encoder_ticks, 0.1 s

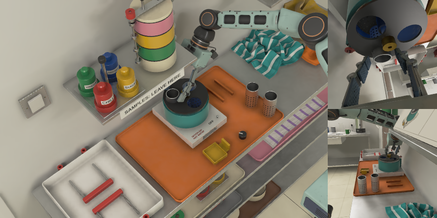R joints 30 74 61 62 -19 62 -82, 674 134 162, 1 64 -77, -100 2 0, 66. Torso joints 421. Base. Camera -203 831 1474, 50 -37 -78, -66 -75 -7
2393,2888,2737,2753,1832,2756,1109,66,421,0,0,2048

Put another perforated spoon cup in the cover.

2397,2884,2738,2755,1833,2758,1109,66,421,0,0,2048
